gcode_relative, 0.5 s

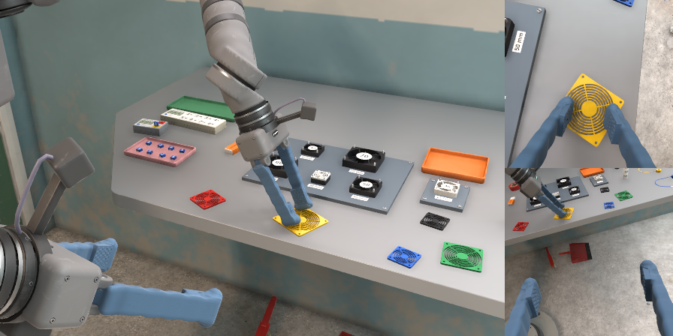R 546 -273 192, 31 75 -58, 93 -37 1, 124. L 613 153 22, 43 -10 -90, -22 -98 0, 40. Camera 747 -659 537, -22 86 -47, 97 24 -1

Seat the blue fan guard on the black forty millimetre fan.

T2 G91 G1 X-19.4 Y4.4 Z-0.1 A0.1 B0.1 C0.3 S39.7
